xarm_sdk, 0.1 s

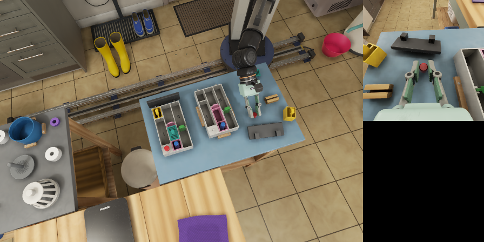R 831 -136 31, 76 28 -58, 34 -94 0, 20. Base. Camera 1183 -360 882, -34 -9 -94, -7 100 -7
arm.set_servo_cartesian([831.1, -136.4, 31.1, 179.8, -54.3, 20.3])
arm.set_gripper_position(176)
base.move(0.0, 0.0, 0.0)

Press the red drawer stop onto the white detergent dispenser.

arm.set_servo_cartesian([858.8, -161.9, 66.9, 179.8, -54.3, 22.8])
arm.set_gripper_position(0)
base.move(0.1, -0.1, 0.0)
